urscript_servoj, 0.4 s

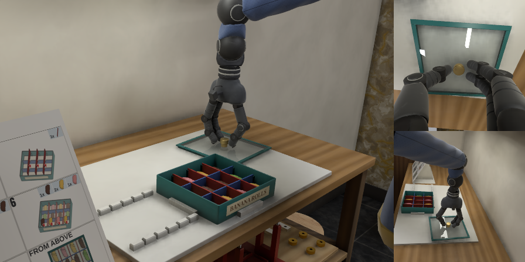R joints 98 41 -116 97 -69 3 141, 787 -294 47, -1 0 -100, 100 6 -1, 32, tips 0 -28 176, 15 26 178, -15 26 178. Torso joints 666. Base. Camera -30 718 533, 63 -69 -34, -72 -69 5
servoj([1.7026, 0.7222, -2.0240, 1.6854, -1.2046, 0.0534, 2.4569])
rq_move(202)
set_thumb([0.000, -0.028, 0.176])
set_index([0.015, 0.026, 0.178])
set_middle([-0.015, 0.026, 0.178])
set_torso([0.666])
set_base([0.000, 0.000, 0.0000])

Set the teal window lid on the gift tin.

servoj([1.7006, 0.7240, -2.0234, 1.6877, -1.2010, 0.0481, 2.4569])
rq_move(214)
set_thumb([0.000, -0.024, 0.176])
set_index([0.015, 0.021, 0.178])
set_middle([-0.015, 0.022, 0.178])
